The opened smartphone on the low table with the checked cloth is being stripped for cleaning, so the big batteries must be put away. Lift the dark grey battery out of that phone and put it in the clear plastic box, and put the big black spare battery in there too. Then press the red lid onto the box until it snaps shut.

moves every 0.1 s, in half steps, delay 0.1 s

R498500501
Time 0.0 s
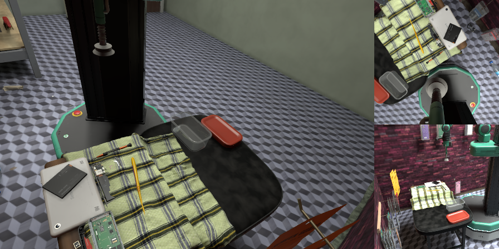C540 R461552364499600499400499494040e445423414

R500508492500498500500
R503522481500494500500
R509542463500488500500
R512560445500484500500
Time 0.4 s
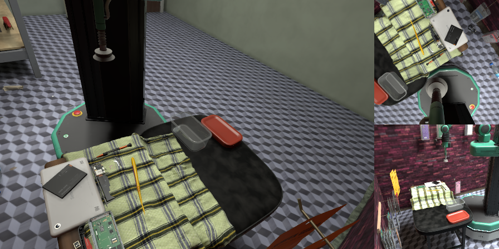C540 R462557360499600500401499489040e447427408

R514570434500480500500
R515574432499480498500
R516576434498480499500
R516576436498480499500
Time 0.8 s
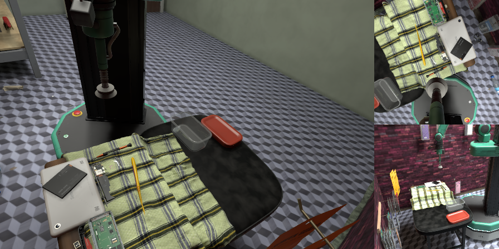C540 R465573346499600500403500475040e452440390

R515580440498478499500
R512584445498478499500
R511590454498480499500
R509592463498480499500
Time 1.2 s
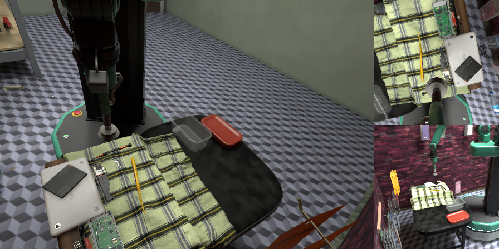C540 R468591333500600501408500460040e455457377

R505594472498480499500
R505590478498480499500
R502576485498484501500
R501554489498488501500
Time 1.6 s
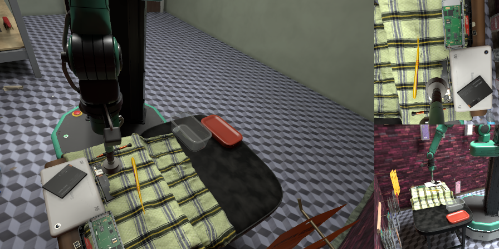C540 R469610328499600501415500448040e457476370

R500530494498494499500
hold
hold
hold
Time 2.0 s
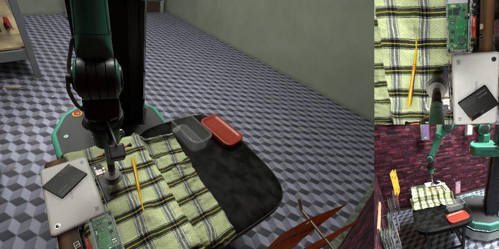C540 R470614327500600500416500446040e458479370

hold
hold
R499496502
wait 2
R498502501
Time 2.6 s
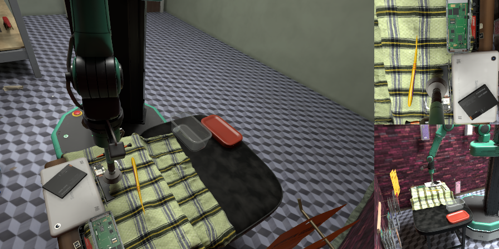C540 R470614328500600500416500446040e457479370

R499516502500498500500
R500532506
R498542507
R499540502
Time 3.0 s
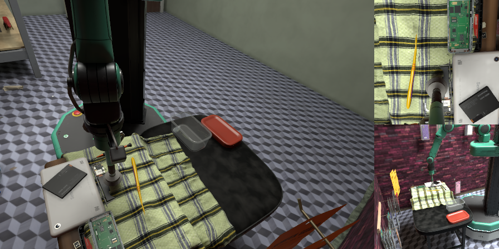C540 R470618328500600500417500445040e458482369

R498528501
R500514500
hold
hold
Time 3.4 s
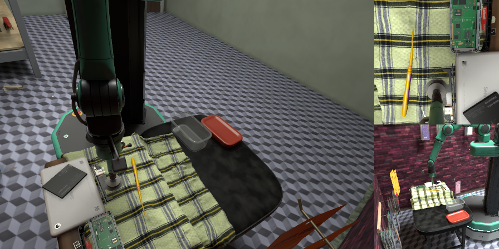C540 R470624328500600500417500445040e458488369

R499500502500500500460
hold
hold
hold
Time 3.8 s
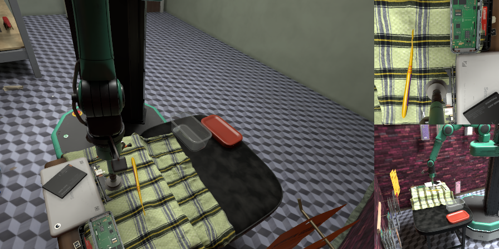C540 R470624328500600500416500445000e458488369

hold
hold
hold
hold
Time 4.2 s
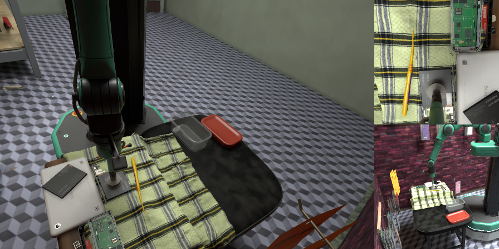C540 R469624329500600500416500445000e458488369

hold
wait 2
R499500496
R499502496
hold
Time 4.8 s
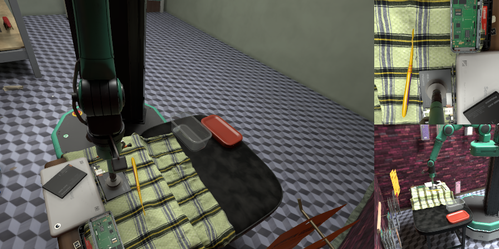C540 R469624328500600500417500445000e458489369

R499502498
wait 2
R499494498
R500486500
R499478498
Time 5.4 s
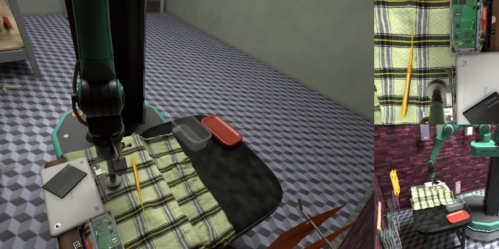C540 R469623328500600500416500445000e458487369

R499476498
R499482498
hold
hold
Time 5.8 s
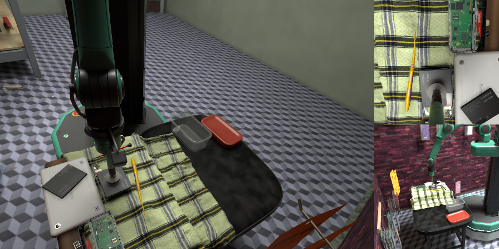C540 R470619328500600500416500445000e458484369

hold
R503482505
R510462516500498500500
R529458538
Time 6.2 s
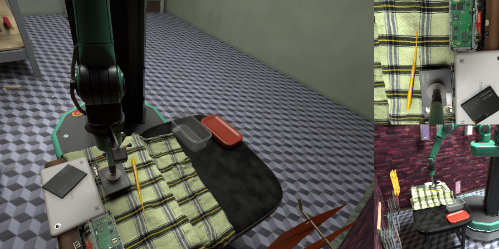C540 R471615330500600500417500445000e459480370

R547470562502498499500
R558486580502496499500
R561498583
R562504585502498499500
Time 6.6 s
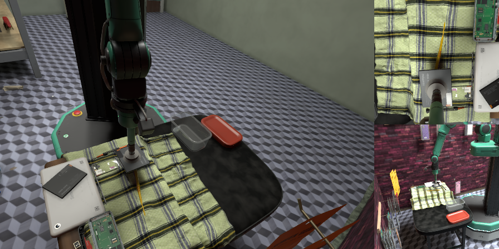C540 R481611343500600500418500443000e465473375

R564504585502498499500
R564504585500496500500
R562506585
R564506585502496499500
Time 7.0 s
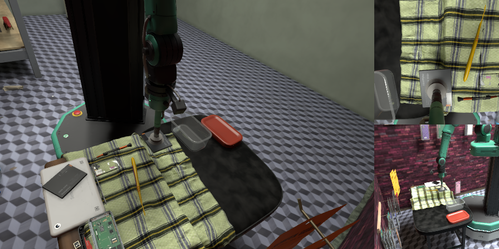C540 R497612363499600499419499441000e479470387

R564506585
R564504585501498498500
R564504585501498498500
R561510581502496499500
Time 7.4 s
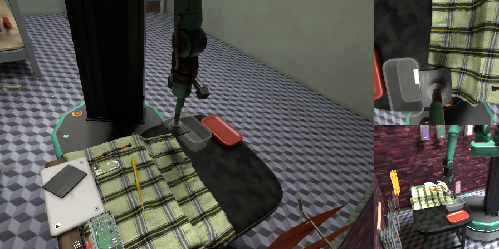C540 R509613380500600499420499440000e487470395

R557516574502496499500
R541522553
R522524529
R507518511
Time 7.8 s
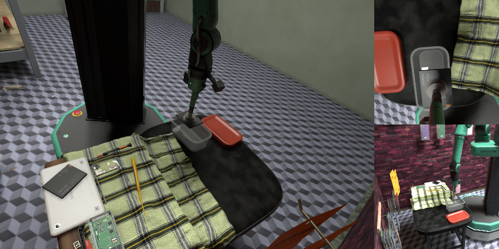C540 R519617393499600500422499438000e496473406

hold
R500500500
hold
hold
hold
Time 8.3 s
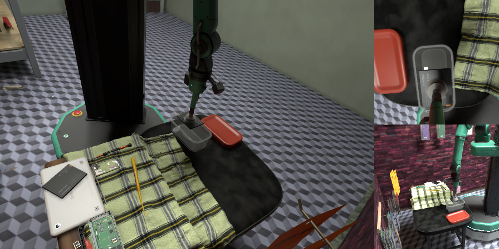C540 R520619394500600500421500438000e497476407

R507518494
R512538491499498498500
R509558494
R503568497
R499568498
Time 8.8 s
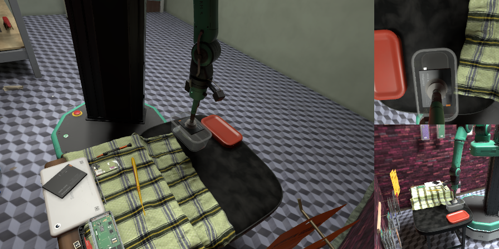C540 R522626393500600500422500437000e498483406

R499556498
R499540498
R500526500
R500514500
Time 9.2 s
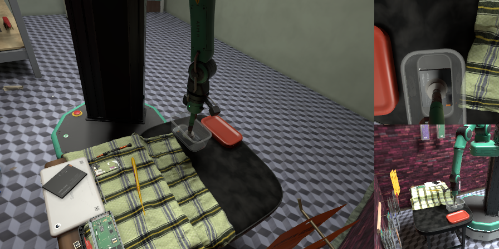C540 R522638393501600500422500437000e499495405

hold
hold
R499504498498500501530
R501496498
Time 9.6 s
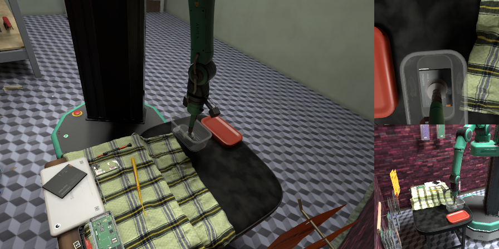C540 R522639393501600500422500437000e499495405

R503478497500498500500
R502452499500496500500
R496420499500494500500
R491400496500490500500
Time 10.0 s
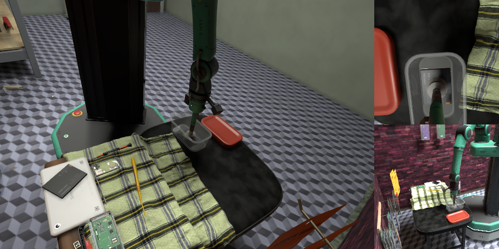C540 R523632392500600499423500436040e499486406

R477398483501488502500
R458410468501488502500
R439436448501490502500
R423464437501488502500
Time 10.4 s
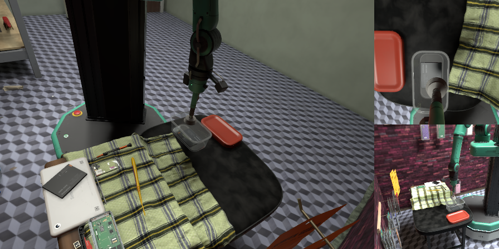C540 R516612388501600499429500430040e491468402

R416484431500488500500
R413494428500488500500
R413498428501488502500
R415496429501488502500
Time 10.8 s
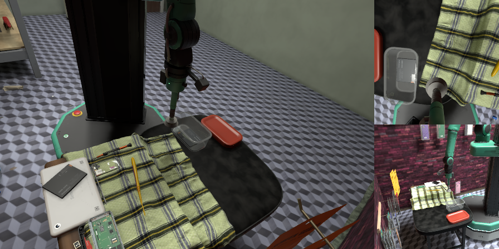C540 R498609373501600500435500424040e479465390

R415496429498488501500
R413498430498488501500
R413498430499488502500
R415496427499488502500
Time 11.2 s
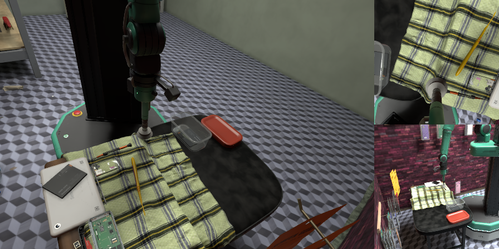C540 R480609358501600500442500419040e466465380

R415496427498488501500
R413498430500488500500
R415498429501488502500
R415498429499488502500
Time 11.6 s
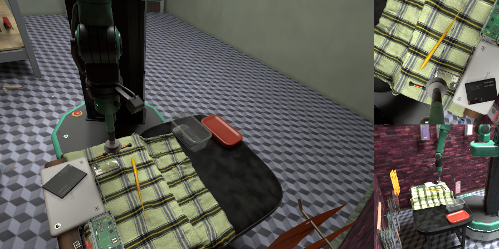C540 R461608342501600501449501414040e452468373

R418506433498488501500
R423516437498488501500
R446524454498492501500
R471528477498494501500
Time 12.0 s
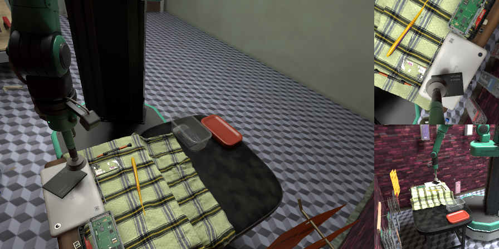C540 R446610330500600500456500410040e443472369

R488520493
hold
hold
hold
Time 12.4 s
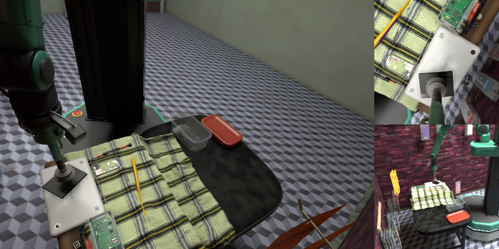C540 R442614327500600500459500409040e441477367

hold
hold
hold
R499496502
hold
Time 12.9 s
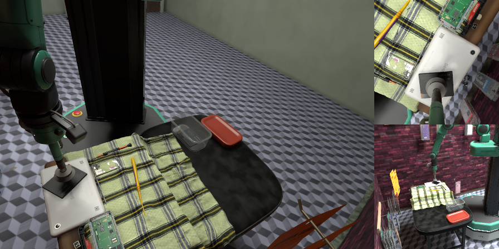C540 R442614327500600500459500409040e441477367

R499498502
hold
hold
R495514505
R489530507
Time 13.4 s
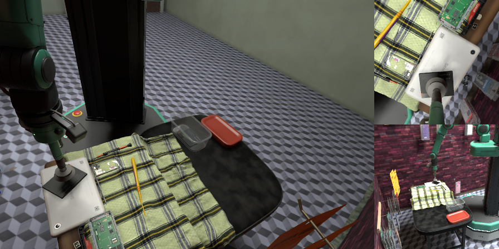C540 R442614327500600500459499409040e441476367

R489538507
R494534502500500500500
R498524501
R500512500
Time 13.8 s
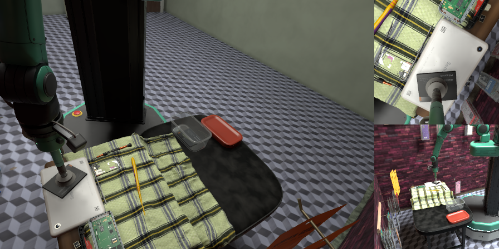C540 R441622328500600500459500409040e440483366

hold
hold
R498500501500500500460
hold
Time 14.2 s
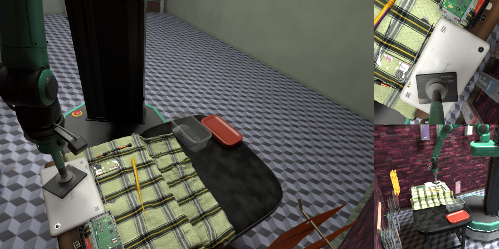C540 R441622328500600500459500409040e440484366

hold
hold
hold
hold
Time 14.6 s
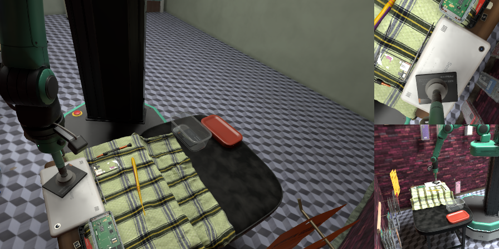C540 R441622328500600500459500409000e440485366

hold
hold
hold
R499502498
R499502496
